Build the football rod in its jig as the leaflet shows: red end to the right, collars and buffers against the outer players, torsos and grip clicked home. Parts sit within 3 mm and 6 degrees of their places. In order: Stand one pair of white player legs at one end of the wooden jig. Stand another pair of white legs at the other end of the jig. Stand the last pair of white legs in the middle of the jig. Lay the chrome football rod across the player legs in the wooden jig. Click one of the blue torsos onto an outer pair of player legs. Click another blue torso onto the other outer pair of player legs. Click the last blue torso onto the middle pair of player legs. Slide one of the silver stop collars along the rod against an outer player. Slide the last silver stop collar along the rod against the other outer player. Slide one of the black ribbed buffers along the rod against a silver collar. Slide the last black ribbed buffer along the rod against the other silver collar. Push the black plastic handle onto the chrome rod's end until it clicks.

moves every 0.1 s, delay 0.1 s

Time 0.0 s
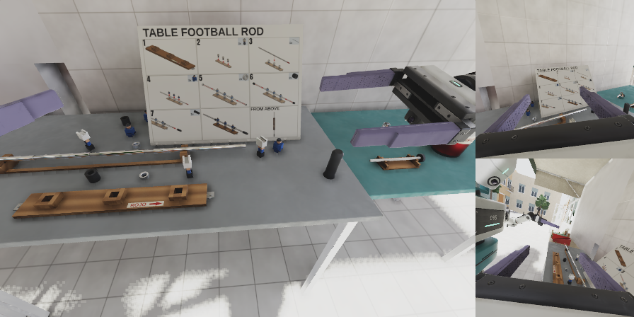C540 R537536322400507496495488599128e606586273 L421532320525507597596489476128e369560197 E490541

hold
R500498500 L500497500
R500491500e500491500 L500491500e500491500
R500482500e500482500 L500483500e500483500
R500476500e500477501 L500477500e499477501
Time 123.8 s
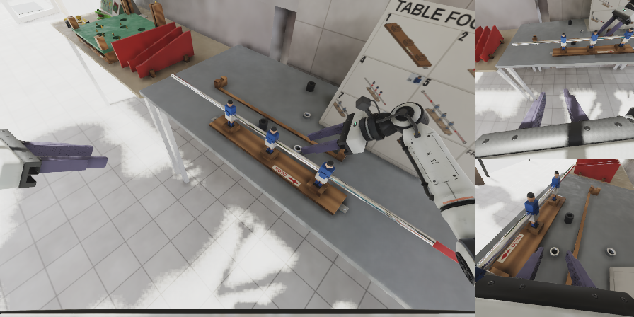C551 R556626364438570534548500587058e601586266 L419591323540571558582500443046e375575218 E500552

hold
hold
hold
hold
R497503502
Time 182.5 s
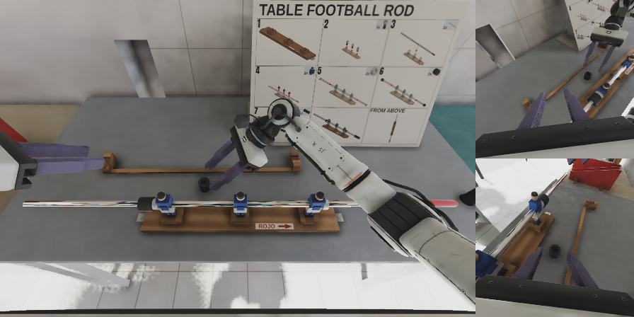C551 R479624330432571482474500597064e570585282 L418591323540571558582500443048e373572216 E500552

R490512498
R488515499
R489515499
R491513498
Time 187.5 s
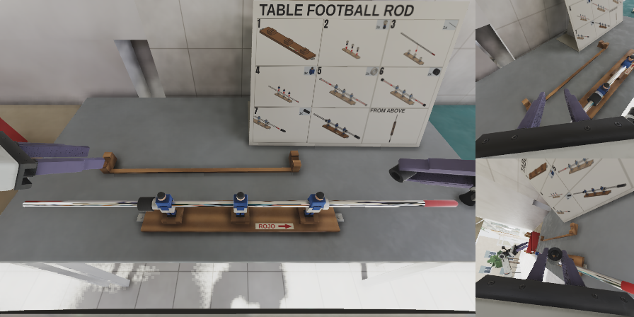C551 R590590313414534538536593499033e624577216 L418591323540571558582500443048e373572216 E500552

R544503495488513506500
R545503495489513506500
R544504495489512506500
R543508495489512506500
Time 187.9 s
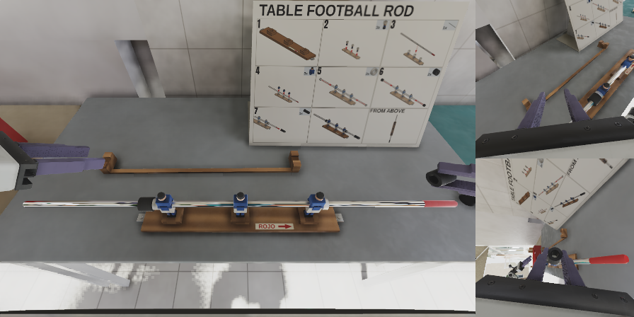C551 R610592311420533549524594476033e625574214 L418592323540571558582500443048e373572216 E500552

R541513495490512506500
R539521496491511505500
R535529496491509505500
R529534497492508505500
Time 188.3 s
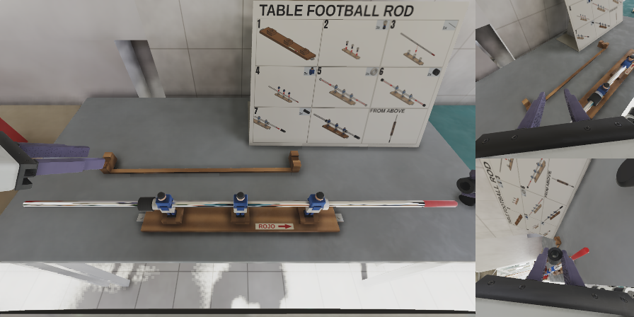C551 R628599308426534557510591459033e627571216 L418592323540571558582500443048e373572216 E500552

R523536497494507504500
R515530497495505502500
R508522498496503501500
R502514500
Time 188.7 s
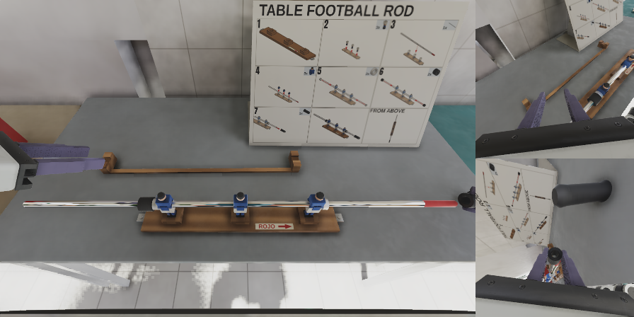C551 R637613307429535561501587451033e627572222 L418592323540571558582500443048e373572216 E500552

R498507500
R498503500
hold
hold
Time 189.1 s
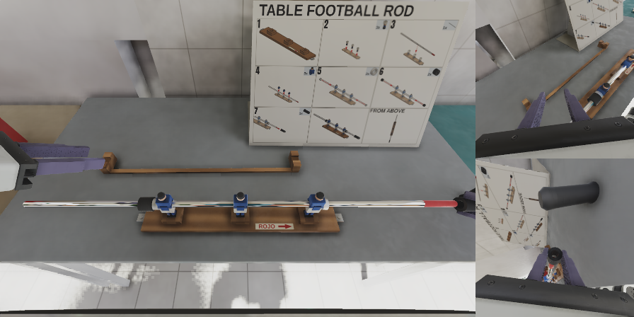C551 R637616307429535561500587450033e627573222 L418592323540571558582500443048e373572216 E500552

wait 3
R499499501500500501500
R497499502
R495500501
R495500500
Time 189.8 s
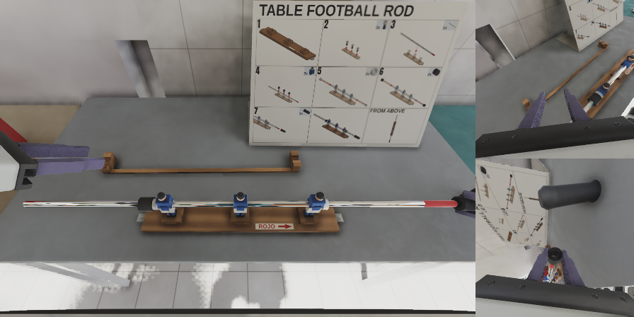C551 R636616307429535561500587450033e627574221 L418592323540571558582500443048e373572216 E500552

R495500500
R495499500
R494500500
R494500500
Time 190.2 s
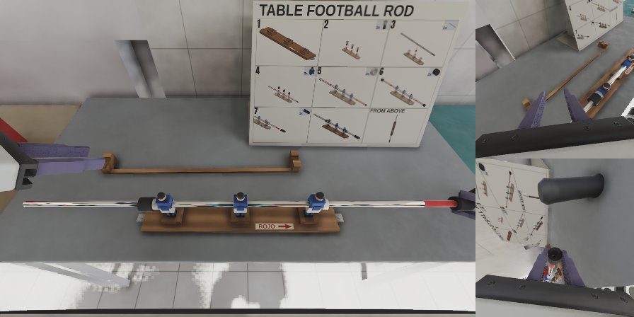C551 R633616307429535561500587450033e626574219 L418592323540571558582500443048e373572216 E500552

R494500500
R495500500
R496500500
R497500500
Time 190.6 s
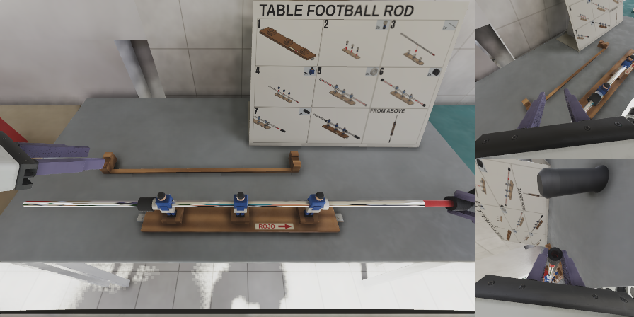C551 R631616307429535561500587450033e625575217 L418592323540571558582500443048e373572216 E500552

R498500500
hold
hold
R492500500
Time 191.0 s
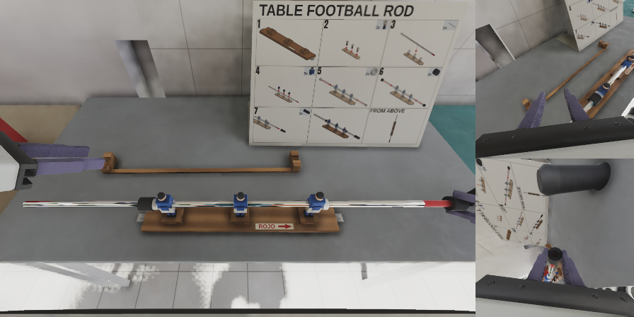C551 R630616307429535561500587450033e625575216 L418592323540571558582500443048e373572216 E500552

R483500500e492508487
R472500500
R462500500
R456500499500500501500
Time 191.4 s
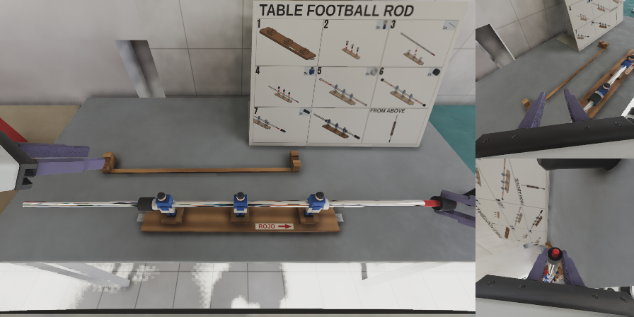C551 R618616307429535561500587450033e621579208 L418592323540571558582500443048e373572216 E500552

R454500499
R453500500
R452500500
R452500499e484508483
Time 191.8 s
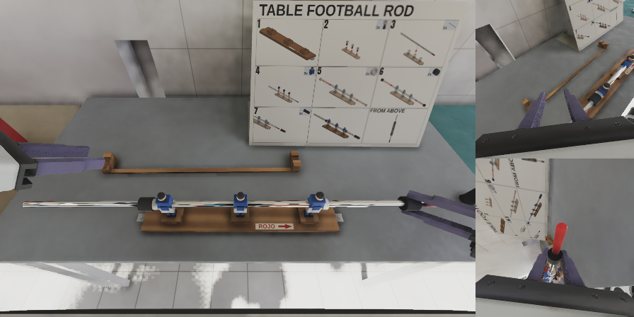C551 R597616307429535561499586450033e614582199 L418592323540571558582500443048e373572216 E500552

R453500499e484508485
R453500500
R453500500500500500500
R454501499
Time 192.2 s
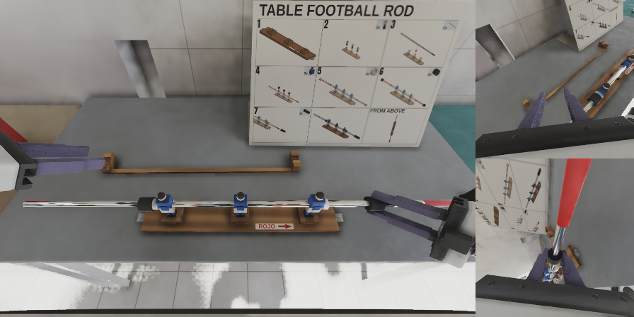C551 R576616307429535561499586450033e608585193 L418592323540571558582500443048e373572216 E500552

R457501499
R465500500
R474500500
R483500500
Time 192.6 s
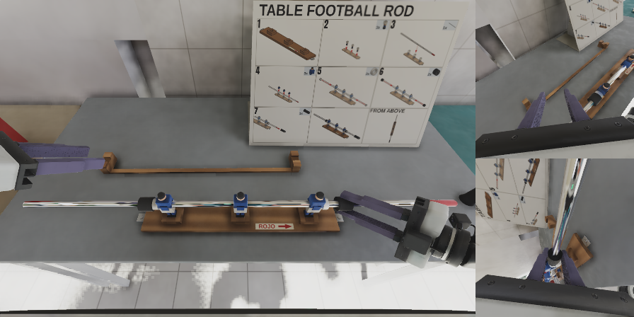C551 R560616307429535561499587450033e606586191 L418592323540571558582500443048e373572216 E500552

R489500499
R494501499
R497501500
hold
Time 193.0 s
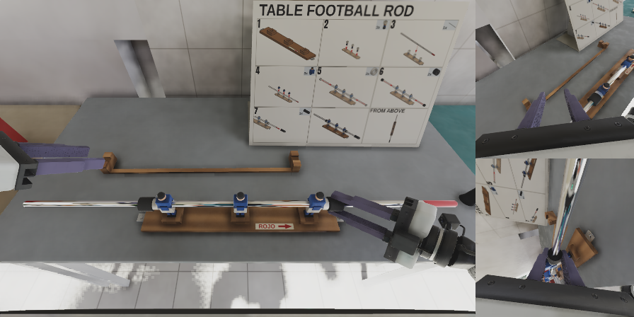C551 R557616307429535561499587450033e605586191 L418592323540571558582500443048e373572216 E500552

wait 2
R499501500500500500515
hold
R500501500
hold
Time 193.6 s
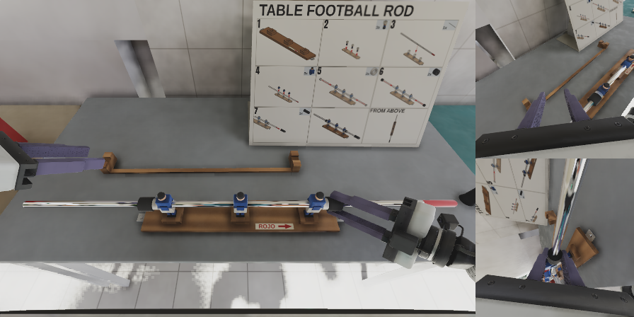C551 R557616307429534562499587450034e605586191 L418592323540571558582500443048e373572216 E500552

hold
hold
R501498498
R502497495
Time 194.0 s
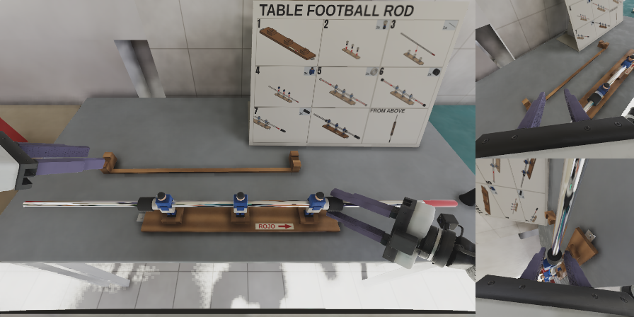C551 R557615307429535561499587450048e605586190 L418592323540571558582500443048e373572216 E500552

R504495491
R507491485e496493486
R511489480500499499500e495490482
R515487478501499497500
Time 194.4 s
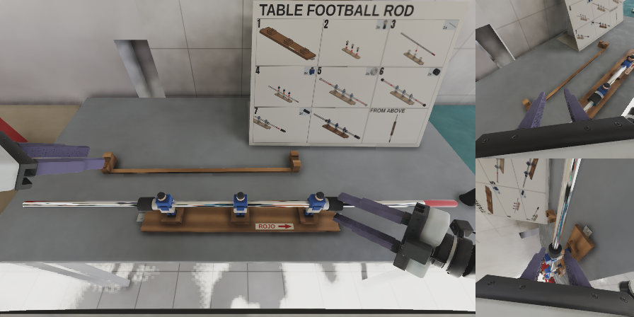C551 R560612300429535561500587450048e604583184 L418592323540571558582500443048e373572216 E500552

R520487479502498494514
R525488482504497491500
R529489485505497488500
R533489487506496485500e496497493
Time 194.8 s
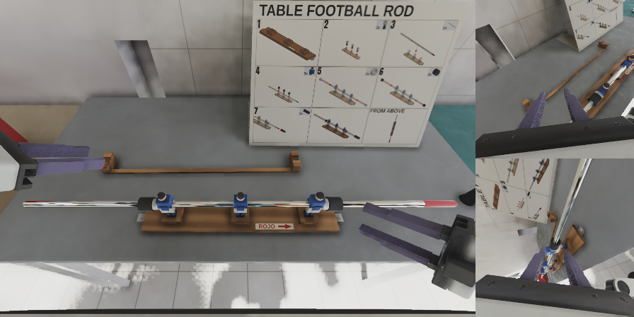C551 R571607292433542561514588455048e603576177 L418592323540571558582500443048e373572216 E500552

R536489488507495484500e493504497
R537490490507496484500e492507500
R537491490507496484500e495507502
R538492491507497483500e500501502
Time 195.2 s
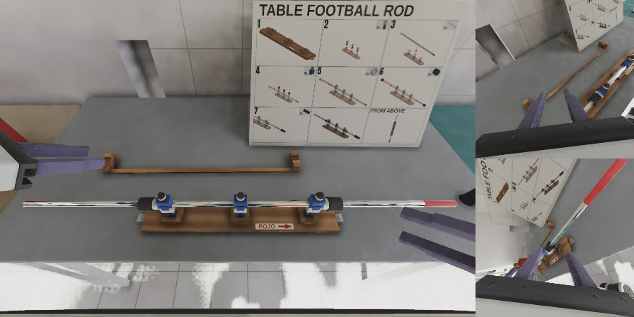C551 R588602287440551562538586466062e600578176 L418592323540571558582500443048e373572216 E500552

R538494494506497483500e504497500
R538496497506498483500
R539497499507498483500
R539498501507499483500
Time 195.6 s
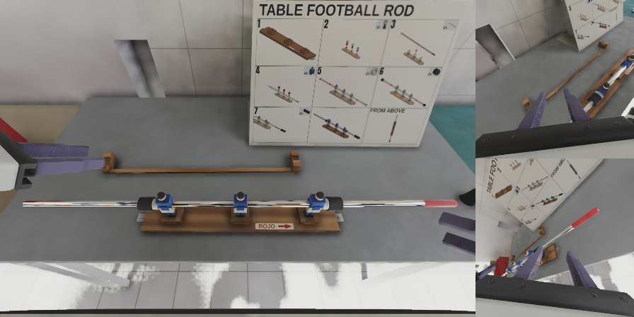C551 R605599285452559565561576476062e602577177 L418591323540571558582500443048e373572216 E500552

R539499504506500483500
R539499507506501483500
R539499511506501483500
R540499514505502482500
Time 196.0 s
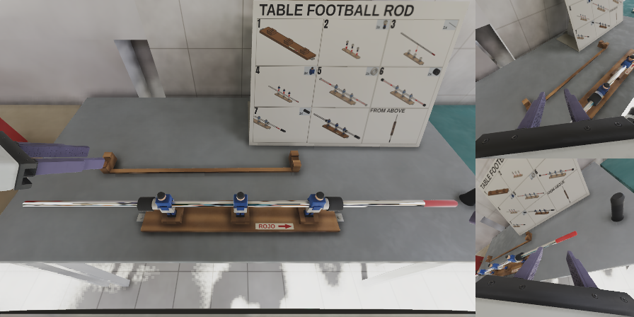C551 R622599288468563571579559483062e604577179 L418591323540571558582500443048e373572216 E500552

R540501516505503482500
R540502518504503482500
R539504521504504483500
R539507524503505482500
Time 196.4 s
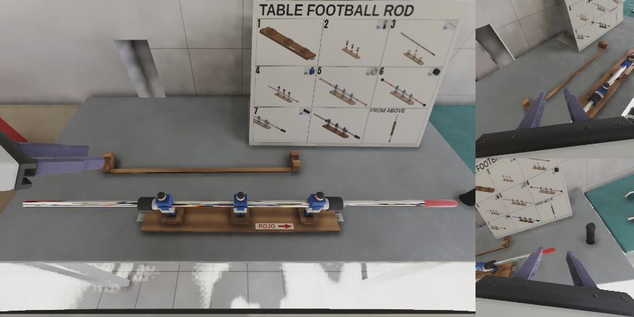C551 R640600296489564576591537483062e609577184 L418591323540571558582500443048e373572216 E500552

R539509526503505482500
R539509527502505482500
R537509525502505483500
R532508522502504485500
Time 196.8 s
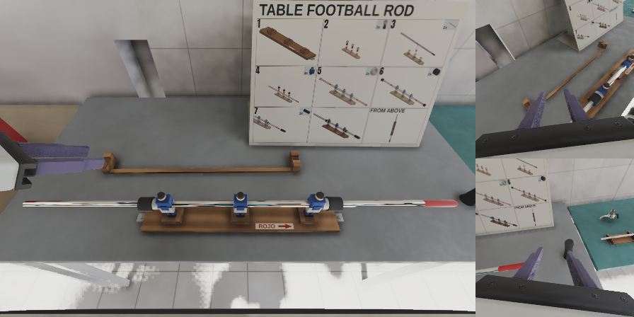C551 R657604308511561578597512477062e613578191 L418591323540571558582500443048e373572216 E500552

R524506517502503489500
R516504511501502492500
R509502506501502495500
hold
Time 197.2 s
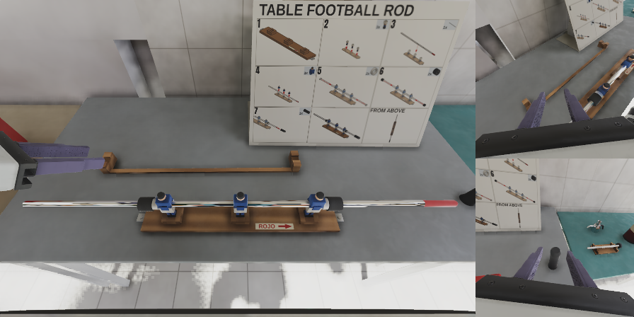C551 R665605313521557579597500474062e615579195 L418591323540571558582500443048e373572216 E500552

R500501500
hold
hold
hold
R500505502
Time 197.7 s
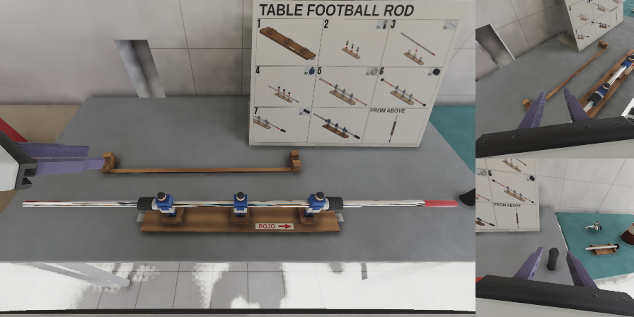C551 R665606313522557579597500474062e615580195 L418591323540571558582500443048e373572216 E500552

R501512504
R502520506
R503527507
R503528509
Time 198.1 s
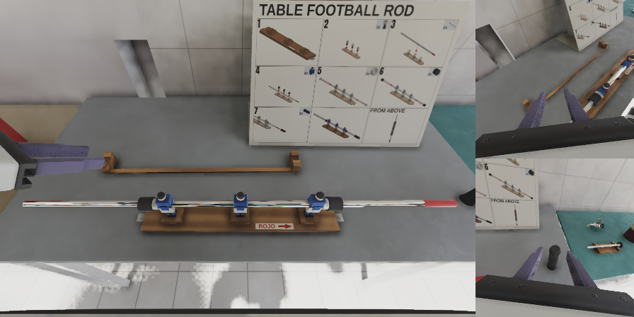C551 R666614316521557579597500474062e614582198 L418591323540571558582500443048e373572216 E500552

R503527509
R503521509
R502516509499499500500
R502510507
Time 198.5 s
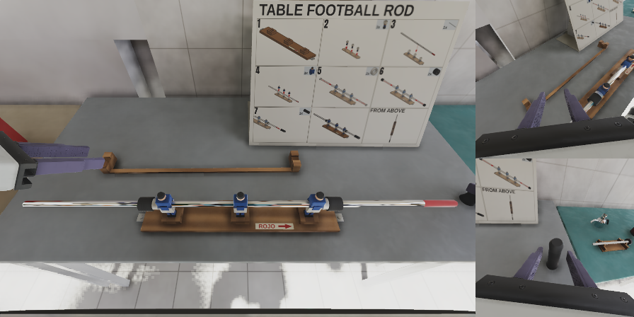C551 R667624320521558579597500475062e614584202 L418591323540571558582500443048e373572216 E500552

R501506505
hold
hold
hold
R500500500500501500460
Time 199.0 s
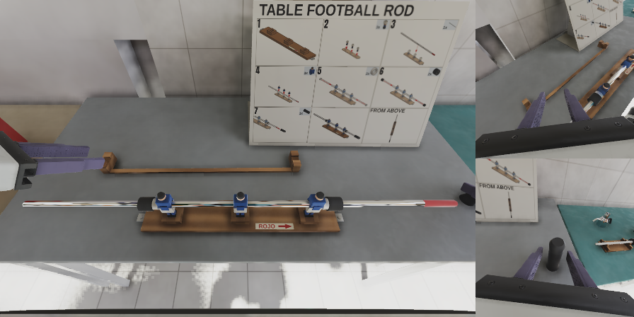C551 R667625321521558579597500475062e615584204 L418591323540571558582500443048e373572216 E500552

R500500500500501500460
R500500500500500500460
R500500500500499500460
R500500500500500500466
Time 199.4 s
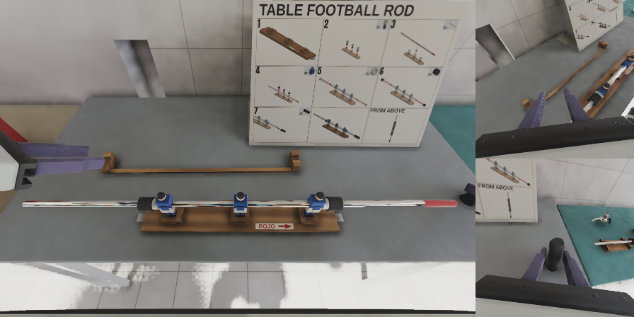C551 R667625321521558579597500474034e615584204 L418591323540571558582500443048e373572216 E500552

hold
R500498500 L500500499500501500491
R500495500 L500501497501503500500
R500491500500500502500 L499502494502506499500
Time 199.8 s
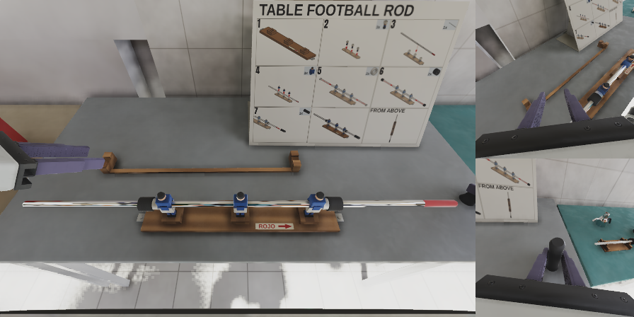C551 R667625321521558579597500474034e615584204 L418591322541571558581501442048e374572216 E500552

R499489499499502504500 L498502490503510499500
R497489498498504506500 L498503487503514499500
R496492498496506508500 L498505485503516499500
R494496498495507511500 L498505484504517499500
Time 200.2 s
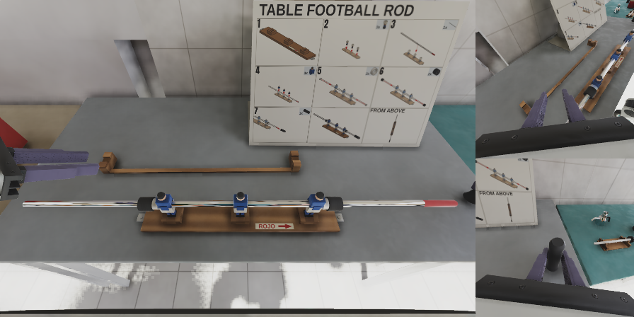C551 R666621321520561577595506470034e616582204 L417593317551568553570502429039e376576212 E500552

R493500497495508513500 L497506484505518500500
R493502496495509514500 L498507484506517501500
R493503496494509514500 L498508485506517502500
R493502497494509514500 L499510486506517503500
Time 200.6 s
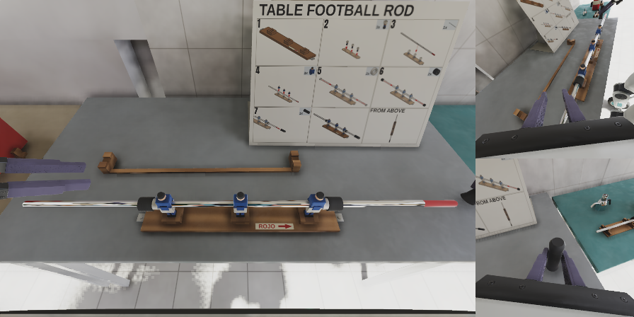C551 R664621319516571569588522457034e619581207 L416596310564564543549509414039e378578211 E500552

R492501497495508515500 L499511488506516504500
R492502496496508515500 L499513489507515506500
R492501495496508515500 L500514491507515507500
R492500495496507516500 L501515492506514508500
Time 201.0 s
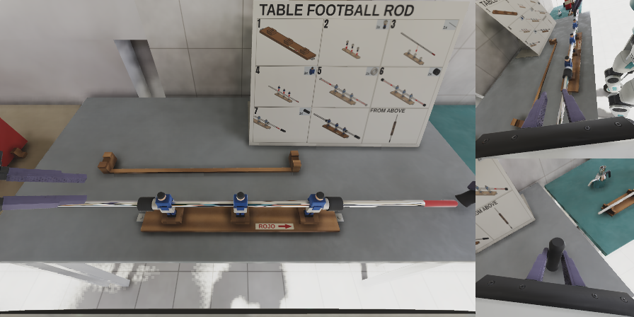C551 R660621318508578562574537444034e621579211 L416601305568565534526522406039e378578211 E500552

R492499496497507516500 L501516494506513509500
R493498495497506516500 L503517496506511509500
R493498494497506516500 L506516499505508507500
R492498495498505517500 L509516501503505505500
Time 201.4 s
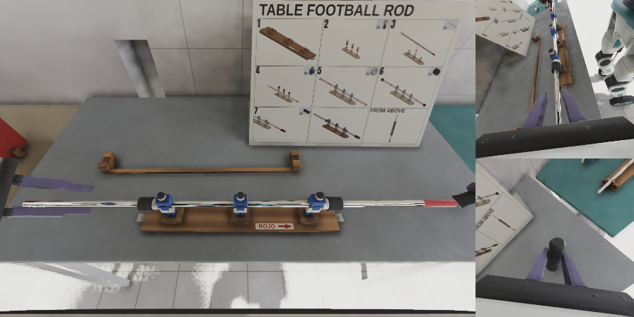C551 R657621315494582557557550435034e623578214 L417608303565570527505532405039e378578211 E500552

R492497495498504517500 L511516504
R492496494497504517500 L511514505500501501500
R492496494497504517500 L510512505
R493496493497503517500 L509510503
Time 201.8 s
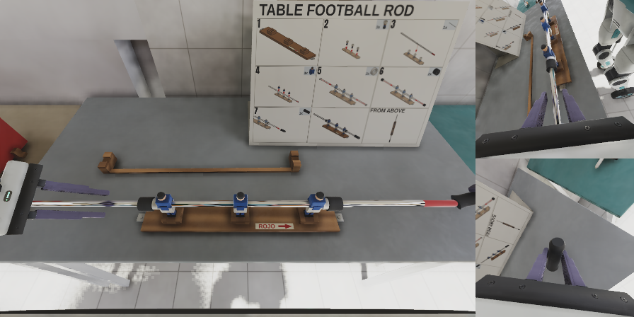C551 R653620313476580555537560429034e624576217 L422615304564572526500534406039e378579213 E500552

R493495493498502517500 L506507503
R493494493498502517500 L504504501
R493494493497502517500
R493494493497501516500 L500500500
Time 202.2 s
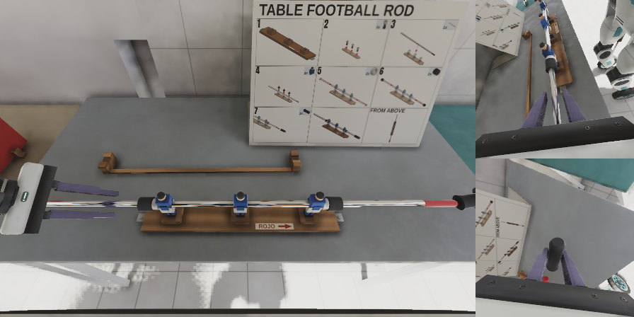C551 R650617310458573554518565426034e626574221 L424617305564572526500534406039e379580214 E500552

R492496494498501515500
R491498495499501513500
R491499496499501509500
R493502498499501505500
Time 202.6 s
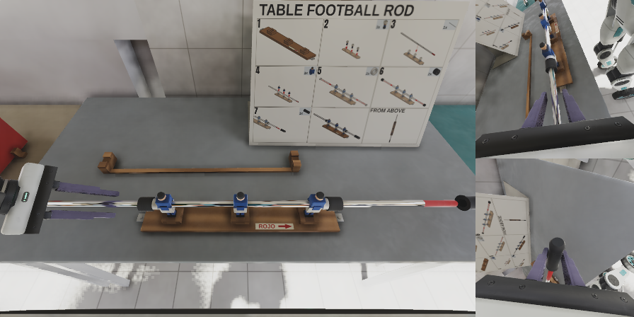C551 R646616307444564553503565424034e626574223 L424617305564572526500534406039e379580214 E500552

R494503499
hold
R499501500
hold
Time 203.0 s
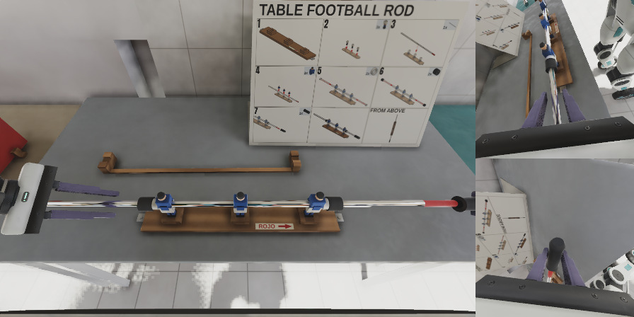C551 R644617307443563553500564424034e626575223 L424617305564572526500534406039e379580214 E500552

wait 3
R499499500500500501500
R499499501500499501500
R498500501e499502504
R496500500
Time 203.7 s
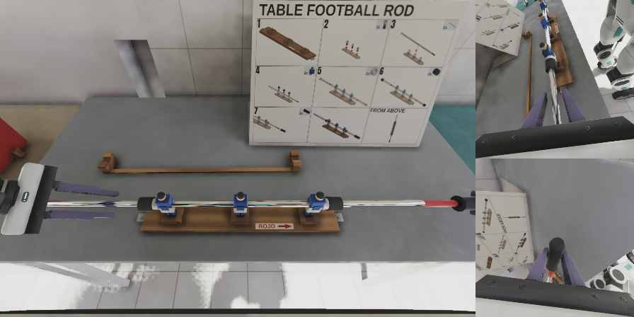C551 R644617307442562552500564423033e626575224 L424617305564572526500534406039e379580214 E500552

R494500500
R494499500
R494500500
R494500500
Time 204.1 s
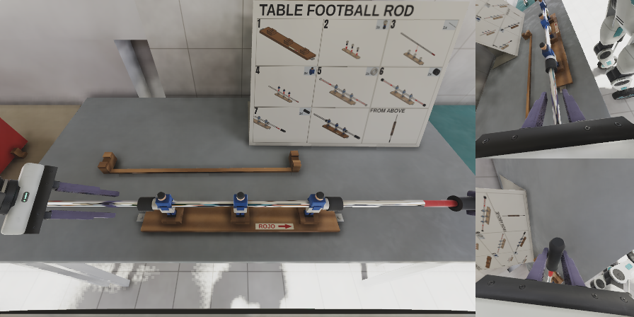C551 R641617307442562552500564423034e624577222 L424617305564572526500534406039e379580214 E500552

R495500500
R495500500
R495500500
R496500500
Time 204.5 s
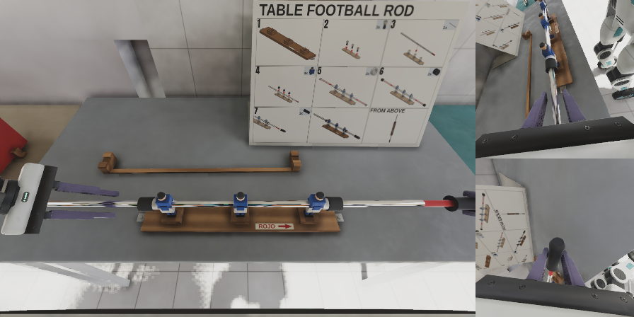C551 R639617307442562552500564424033e624578221 L424617305564572526500534406039e379580214 E500552

R497500500
hold
hold
hold
R495500500 L500500500500500500461
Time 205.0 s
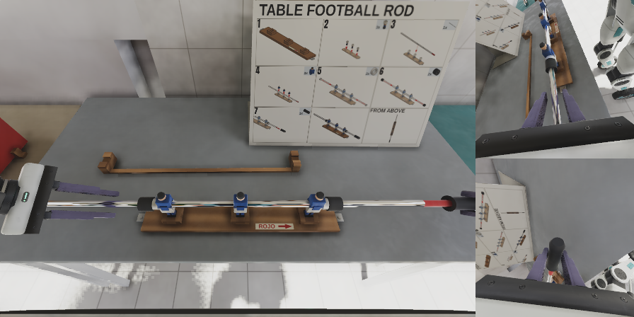C551 R638617307442562552500564424033e623578220 L424617305564572526500534406039e379580214 E500552

R490500500
R484500499
R479500500
R478501500
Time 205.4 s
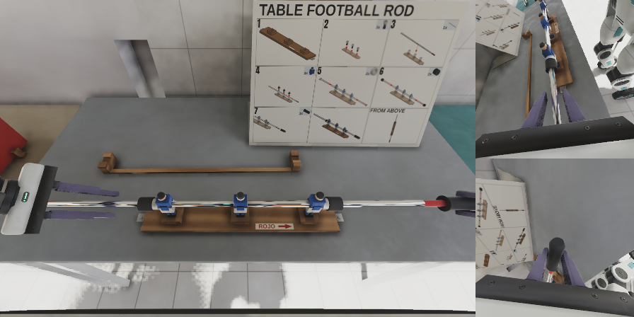C551 R633617307442562552500564423033e620581217 L424617305564572526500534406021e379580214 E500552

R480501500
R484501500
R488501500e494506498
R491501499e495505500
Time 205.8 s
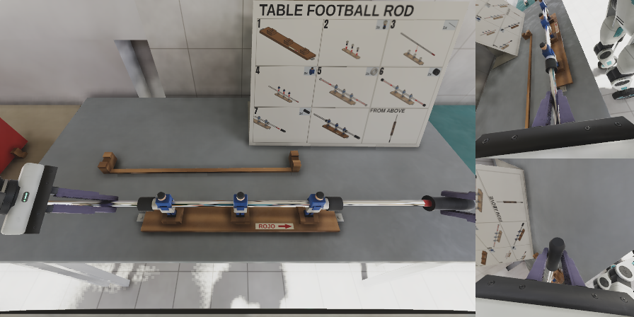C551 R625617307442562552500565424034e617584214 L424617306564572526500534406015e379580214 E500552

R493501500
R495501500 L501500500
R496501500 L503500500
R494501500 L506500500
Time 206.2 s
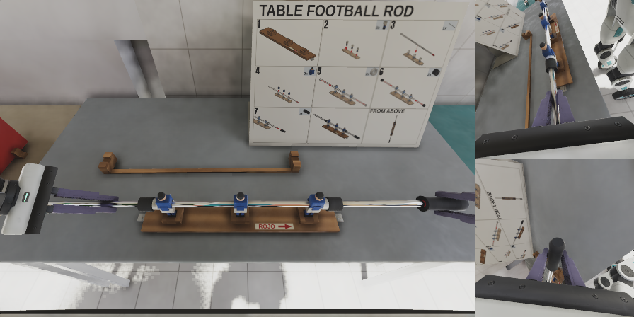C551 R623617307442562553500565424033e616586213 L424618306564572526500534406015e379580214 E500552

R491501500 L509500500
R487501499 L511500499
R485501499 L514500499
R485501500499497502500 L515500499
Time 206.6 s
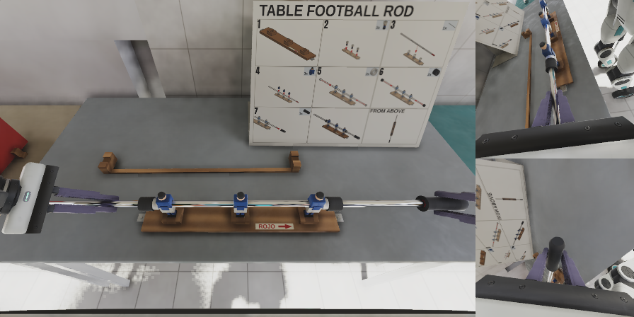C551 R622617307444563554500565424034e615586211 L424618306562574527500534406015e379580214 E500552

R486501500 L515500499
L514500498
hold
R491501500 L510500498
